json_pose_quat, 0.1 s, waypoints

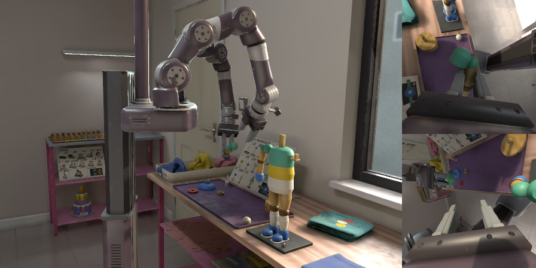R 352 43 388, -22 64 -74, 38 -64 -67, 53. L 310 266 281, -7 -54 -84, -99 -3 10, 24. Base. Camera 92 -1397 606, 5 99 -15, 100 -5 1
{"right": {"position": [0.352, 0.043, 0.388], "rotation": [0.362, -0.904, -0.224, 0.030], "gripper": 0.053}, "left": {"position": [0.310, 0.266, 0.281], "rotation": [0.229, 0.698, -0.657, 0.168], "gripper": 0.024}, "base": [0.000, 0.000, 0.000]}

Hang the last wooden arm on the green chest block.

{"right": {"position": [0.356, 0.115, 0.373], "rotation": [0.419, -0.893, -0.162, 0.002]}, "left": {"position": [0.328, 0.206, 0.317], "rotation": [0.258, 0.729, -0.594, 0.222], "gripper": 0.000}}
